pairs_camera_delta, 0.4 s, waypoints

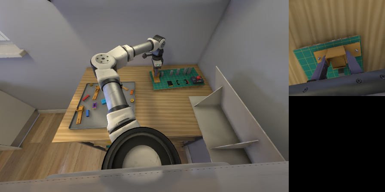R 84 -186 748, 0 58 81, -14 -80 58, 44. Base. Head -3 54. Camera 570, 0 -58 -81

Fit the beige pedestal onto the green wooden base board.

position x=+0 y=+7 z=+10 grip=-10 | base forward=+0 left=+0 turn_left=+0.0
